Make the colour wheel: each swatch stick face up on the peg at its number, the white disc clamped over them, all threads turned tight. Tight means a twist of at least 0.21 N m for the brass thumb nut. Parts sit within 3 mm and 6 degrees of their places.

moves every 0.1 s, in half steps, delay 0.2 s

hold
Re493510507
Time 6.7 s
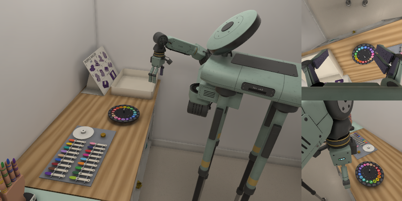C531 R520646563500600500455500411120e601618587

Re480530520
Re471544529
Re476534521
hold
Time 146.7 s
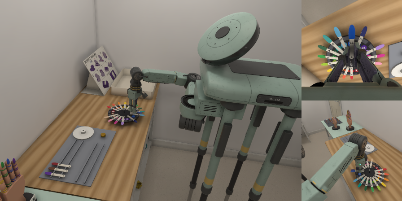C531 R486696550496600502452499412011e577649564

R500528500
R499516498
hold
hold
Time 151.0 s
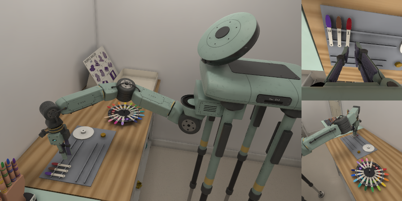C531 R411700444514599499508500600017e477635498

R496524501
R498510501500500500500
hold
hold
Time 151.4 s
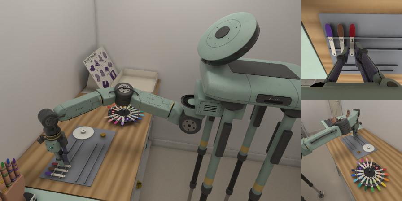C531 R409707442513599498515500599017e475640494

hold
R499510503
R501518504
R502520503
R500514500
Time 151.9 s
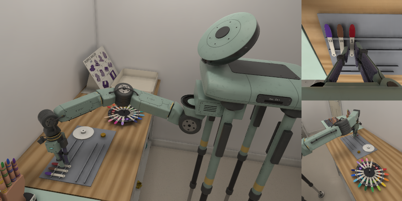C531 R409708442514599498515500599017e475640494

hold
hold
R500502500500500500493
hold
hold
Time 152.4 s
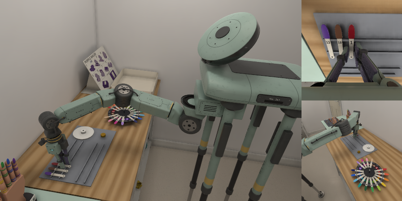C531 R409710442514599498514500599017e475642495

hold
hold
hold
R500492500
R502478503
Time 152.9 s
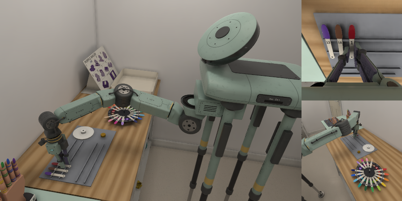C531 R409710442514599498515500599012e475642495

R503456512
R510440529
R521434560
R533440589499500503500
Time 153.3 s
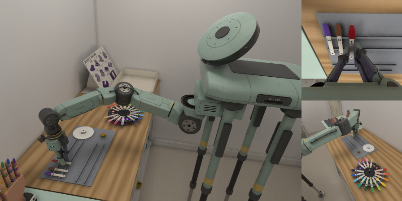C531 R410706443513599498515500599012e476640496

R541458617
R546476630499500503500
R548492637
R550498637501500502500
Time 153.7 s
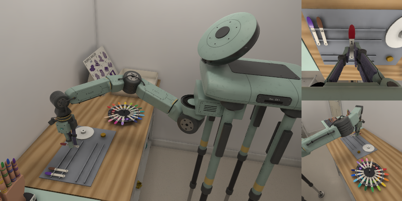C531 R417694463511599498515500599012e484631511

R550500637e572508594
R549500635501500502500e574520590
R545502633
R549502638501500502500
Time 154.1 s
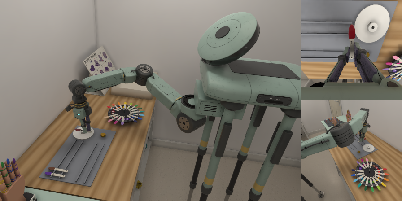C531 R427693491509600498515500599012e499628533

R548500634
R550502637501500502500
R548502637499500503500
R548500634501500504500
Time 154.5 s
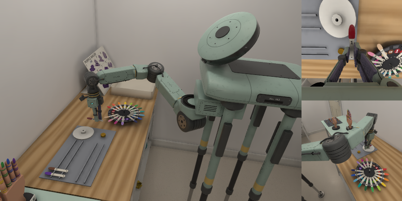C531 R437693520508600499515500599012e516630547

R546500630
R545500626
R536504601501500502500
R527510576
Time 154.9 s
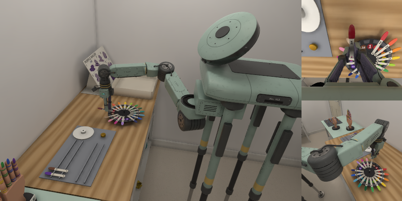C531 R446693548505600499515501599012e532631556

R515522545
R505532518
R501538504
R500536500
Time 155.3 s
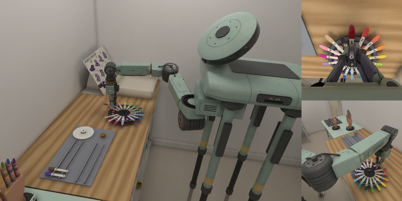C531 R451695561504600499515501599012e539634559

R500526500
R500516500
hold
hold
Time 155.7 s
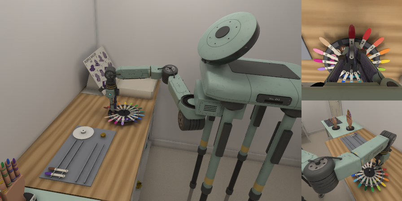C531 R451702562504600499515500599012e539637560

hold
R502504499
R502508499
R502510499
R500508500
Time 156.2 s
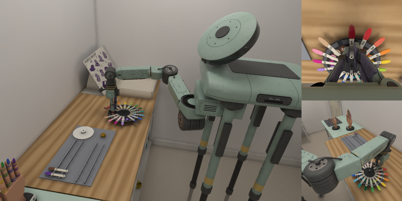C531 R451703562504600499515500599012e539637560

hold
R500502500
hold
hold
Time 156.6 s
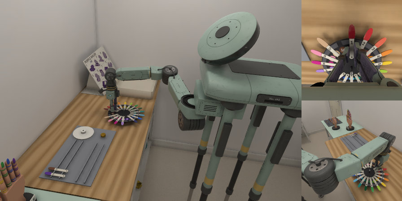C531 R451705562504600499515500599012e539638560

R500500500500500500505
hold
hold
hold
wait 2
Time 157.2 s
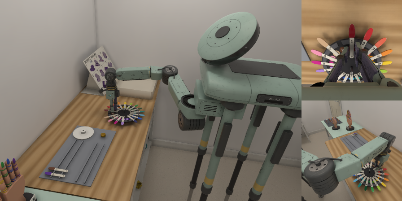C531 R451705561504600499515500599017e539638560

R500494500
R499484498
R496466486
R490454471
R478454438
R467462407501500497500
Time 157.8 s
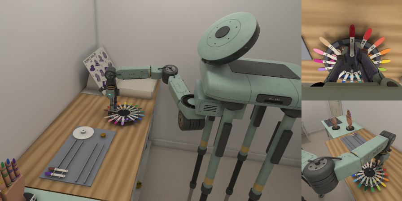C531 R451701561504600499515500599017e539636560

R459476381
R455490367499500496500
R451498362
R450500360498500497500
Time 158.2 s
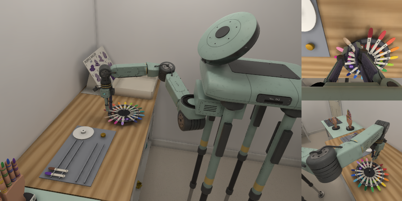C531 R445694543505600500515500599017e531631556

R451500362
R452500363499500498500
R452500359499500498500
R451500362498500497500
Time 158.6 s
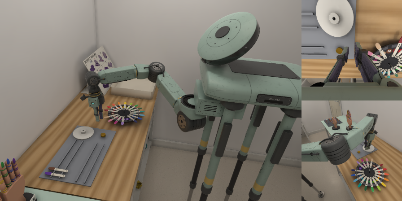C531 R435693514508600499515500599017e515630547

R452500363
R451500362499500498500
R451500357501500497500
R452502359
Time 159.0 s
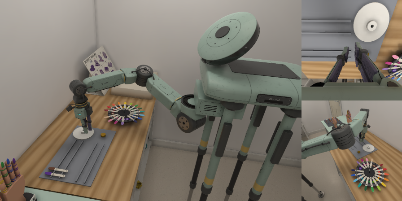C531 R425693486510599498515500599017e497630532

R452506359499500498500
R453512368
R457530382499500498500
R465544403
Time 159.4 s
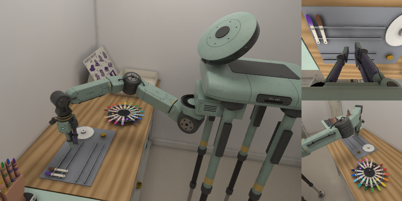C531 R416694456513599499515500599017e482633509

R477554441
R487550470
R494538492
R497524499
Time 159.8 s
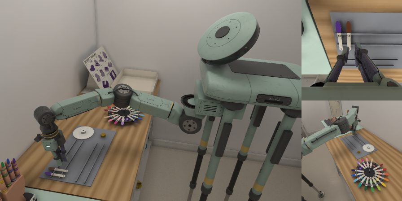C531 R409701436514599498515499599017e474640489

hold
hold
R500500500
hold
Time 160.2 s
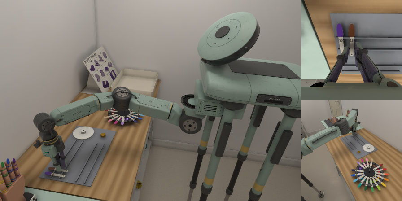C531 R408707435513599498515500599017e473643488

R500502500
R500510500
R500518500
R502520499
R500514500
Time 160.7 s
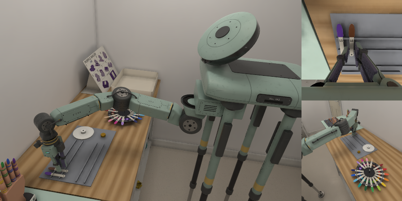C531 R408708435513599498515500599017e473643489

R500506500
hold
hold
R500504500500500500493
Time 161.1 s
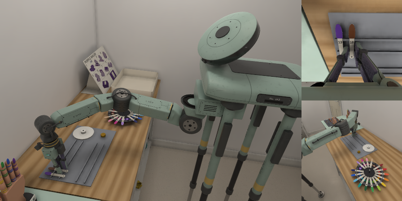C531 R408710435513599498515500599017e473645489

hold
hold
hold
hold
R500502500500500500497
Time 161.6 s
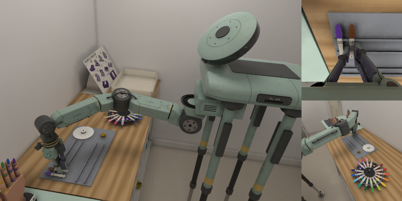C531 R408710435513599498515500599012e473645489

hold
hold
R500492500
R501480502
R503458512500498500500
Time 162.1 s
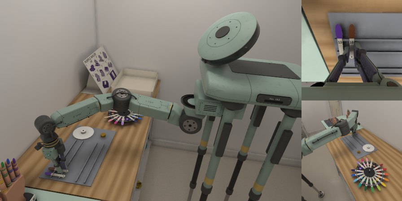C531 R408710435513599498515500599012e473645489

R510442529
R521434560500494500500
R532440592499492503500
R543456618499490503500
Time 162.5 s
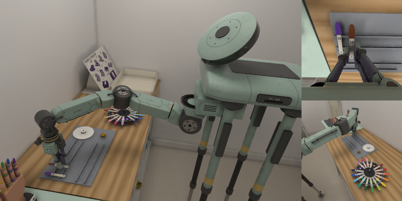C531 R409703437513599498514500599011e474641491

R549478631501490502500
R550492637501488502500
R549498635500488500500
R550500637500488500500
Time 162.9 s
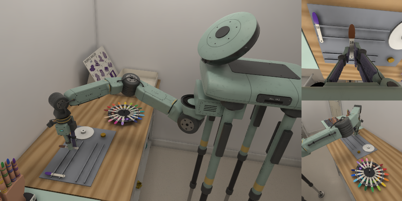C531 R417693460511599499507500600011e484633513

R551502642501488502500
R551500639499488503500
R551500639499488503500
R550502637501488502500
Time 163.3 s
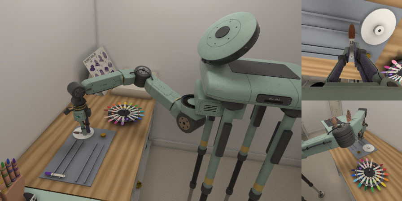C531 R427693488509600500499500600011e499630534

R548502634501488502500
R549500635501490502500
R551500639499490503500
R547500632498488501500
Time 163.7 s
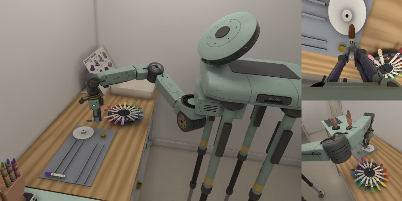C531 R437693516507600501490500600011e518630549

R545502629501488502500
R537504603501492502500
R530510578501494502500
R515520545
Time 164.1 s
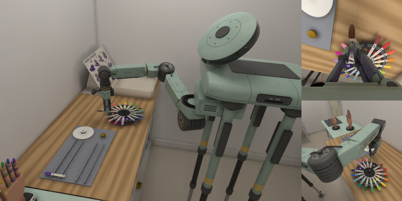C531 R447693544505600500482501598011e534632557

R506532520
R499538503
R500536500
R500528500
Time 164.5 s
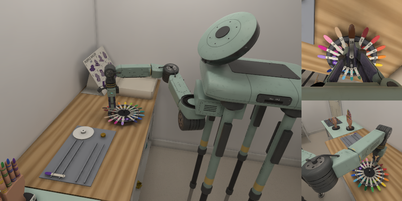C531 R451697555504600500480500598011e539635559

R499516498
hold
hold
hold
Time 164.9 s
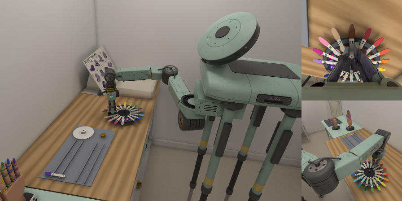C531 R451703555504600501480500598011e539638560

R503504501
R504508502
R503510501
R500508500
hold
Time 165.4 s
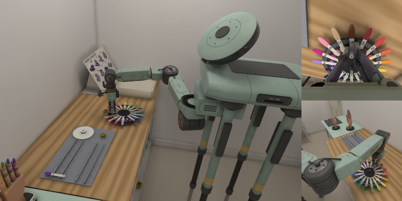C531 R452704555504600501480500598011e539638560

hold
R500500500500500500505
hold
hold
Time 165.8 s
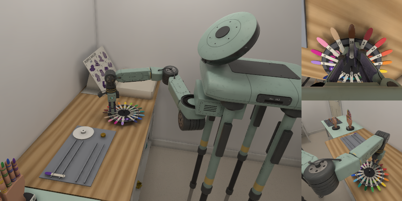C531 R452705555504600501480500598011e539639560

hold
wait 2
R501494502
R500484500
R495466489
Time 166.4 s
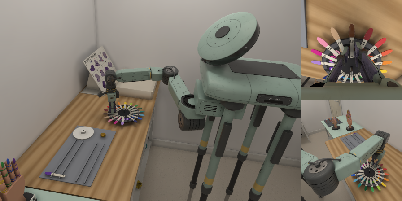C531 R452705555504600501480500598017e539639560

R489454473500502500500
R480454444501506497500
R470460415501506497500
R461476391501508497500
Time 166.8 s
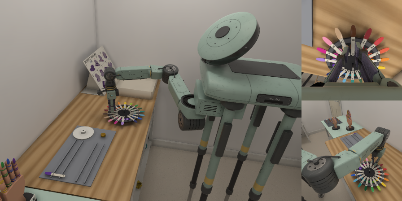C531 R451700554504600501480500598017e539635559

R457490382501510497500
R456500376501510497500
R454500370499510498500
R455500374499510498500
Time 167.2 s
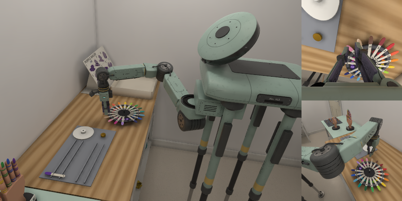C531 R444693532506600501486500599017e528631554

R455500374499510498500
R456500376501510497500
R455500371499510498500
R455500374499510498500
